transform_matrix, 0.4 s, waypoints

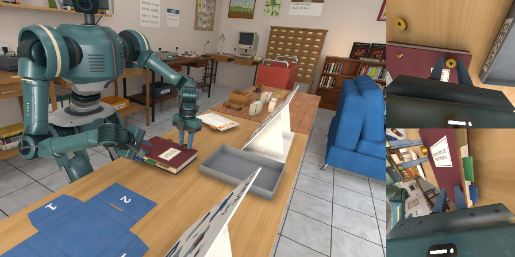R 373 -63 58, 0 83 -56, -1 -56 -83, 20. L 471 60 55, -1 0 -100, 99 -11 -1, 31. Base. Camera 893 -672 493, -43 81 -40, 86 50 8
right matrix: 1.000 -0.009 0.003 0.373 -0.008 -0.562 0.827 -0.063 -0.006 -0.827 -0.562 0.058; gripper: 0.020
left matrix: 0.108 0.994 -0.008 0.471 0.994 -0.108 0.003 0.060 0.002 -0.008 -1.000 0.055; gripper: 0.031
base: 0.000 0.000 0.000

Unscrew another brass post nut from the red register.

right matrix: 1.000 -0.007 0.008 0.372 -0.011 -0.573 0.819 -0.063 -0.001 -0.819 -0.573 0.054
left matrix: 0.844 0.537 -0.002 0.472 0.537 -0.844 0.000 0.060 -0.001 -0.001 -1.000 0.055
